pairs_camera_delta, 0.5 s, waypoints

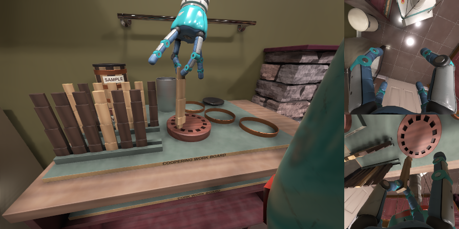R 23 -110 295, -20 95 26, 62 32 -71, 2, tips 0 -6 122, 83 0 118, 0 9 122, -84 0 118. L -420 57 -180, 0 90 45, 96 12 -25, 102, tips 0 58 123, 58 0 123, 0 -58 123, -58 0 123. Base. Head -46 26. Camera 255, 0 -90 -43

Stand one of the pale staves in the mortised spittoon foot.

R: position x=+81 y=-12 z=+43 rotation rx=-0.2 ry=-30.3 rz=-14.5 grip=-2 thumb thumb_x=+0 thumb_y=+21 thumb_z=-16 index index_x=-2 index_y=+0 index_z=+1 middle middle_x=+0 middle_y=-30 middle_z=-24 ring ring_x=+2 ring_y=+0 ring_z=+1 | L: position x=-1 y=+1 z=+1 grip=+1 thumb thumb_x=+0 thumb_y=+0 thumb_z=+0 index index_x=+0 index_y=+0 index_z=+1 middle middle_x=+0 middle_y=+0 middle_z=+1 ring ring_x=+0 ring_y=+0 ring_z=+1 | base forward=+0 left=+0 turn_left=+0.0
